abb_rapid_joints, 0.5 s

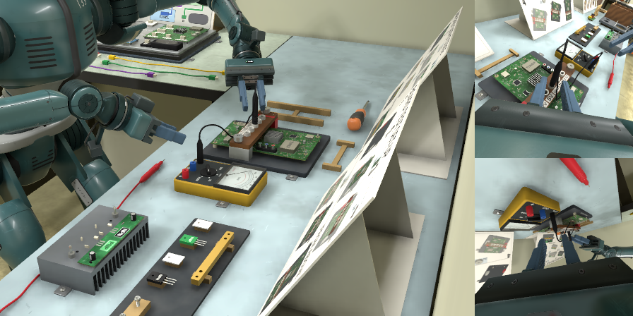R joints 80 48 -88 121 -103 31 6, 434 0 910, 29 80 -53, -94 34 1, 31. L joints 95 89 -109 125 107 -21 151, 447 250 895, 60 -63 -50, -72 -69 0, 28. Torso joints 291. Base. Camera 1192 -788 1413, -54 71 -46, 80 61 0
T_ROB_R: MoveAbsJ [80.3,48.1,-88.0,121.3,-103.0,31.2,6.2], vmax, fine, tool0;
T_ROB_R: g_MoveTo 30.9;
T_ROB_L: MoveAbsJ [95.0,89.0,-109.0,124.5,107.3,-20.5,151.3], vmax, fine, tool0;
T_ROB_L: g_MoveTo 28.0;
Set_torso [291.0];
Set_base [0.0,0.0,0.0];

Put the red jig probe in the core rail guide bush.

T_ROB_R: MoveAbsJ [84.7,34.5,-83.8,126.4,-122.6,74.4,58.7], vmax, fine, tool0;
T_ROB_L: MoveAbsJ [98.7,96.9,-103.5,127.3,113.8,-30.5,148.0], vmax, fine, tool0;
